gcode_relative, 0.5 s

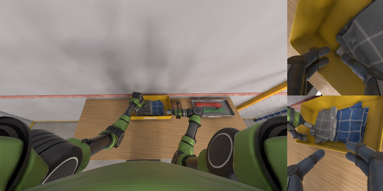R 423 -205 192, 38 53 -76, 24 -85 -47, 40, tips 0 -29 146, 12 28 147, -12 28 147. L 465 50 75, -36 23 -90, 52 -75 -40, 22, tips 0 20 146, 12 -19 147, -12 -19 147. Base. Head 0 58. Camera 103 -1 978, 53 0 -85, 0 -100 0

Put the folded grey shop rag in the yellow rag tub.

T1 G91 G1 X0.0 Y0.0 Z0.0 A0.0 B0.0 C0.0 S39.6
T2 G91 G1 X8.8 Y8.3 Z38.2 A-7.0 B-10.1 C-9.6 S31.7
T2 M100 (thumb) 0.0 2.9 0.0
T2 M100 (index) 0.0 -2.8 0.0
T2 M100 (middle) 0.0 -3.2 0.0
